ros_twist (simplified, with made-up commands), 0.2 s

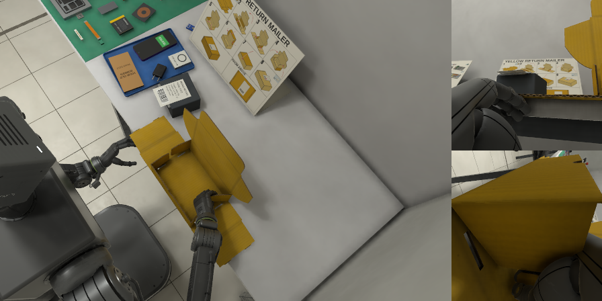R 425 -117 768, 65 4 -76, 0 100 5, 0, tips 14 35 103, 18 48 106, 3 46 104, -11 45 102, -23 45 92. L 318 189 709, 81 -47 -35, -57 -48 -67, 58, tips 13 -4 104, 18 -75 105, 3 -75 105, -11 -75 102, -23 -75 92. Base. Camera 199 -292 1934, 30 23 -93, 79 -60 11

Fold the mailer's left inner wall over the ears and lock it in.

right_twist: {linear: {x: 0.000, y: 0.000, z: 0.000}, angular: {x: 0.00, y: 0.00, z: 0.00}}
right_gripper: {position: 0.000}
right_thumb: {thumb_x: 0.000, thumb_y: 0.000, thumb_z: 0.000}
right_index: {index_x: 0.000, index_y: 0.000, index_z: 0.000}
right_middle: {middle_x: 0.000, middle_y: 0.000, middle_z: 0.000}
right_ring: {ring_x: 0.000, ring_y: 0.000, ring_z: 0.000}
right_little: {little_x: 0.000, little_y: 0.000, little_z: 0.000}
left_twist: {linear: {x: 0.010, y: 0.024, z: 0.125}, angular: {x: 0.56, y: -0.14, z: -0.45}}
left_gripper: {position: 0.059}
left_thumb: {thumb_x: 0.000, thumb_y: 0.000, thumb_z: 0.000}
left_index: {index_x: 0.000, index_y: 0.000, index_z: 0.000}
left_middle: {middle_x: 0.000, middle_y: 0.000, middle_z: 0.000}
left_ring: {ring_x: 0.000, ring_y: 0.000, ring_z: 0.000}
left_little: {little_x: 0.000, little_y: 0.000, little_z: 0.000}
cmd_vel: {linear: {x: 0.000, y: 0.000}, angular: {z: 0.00}}
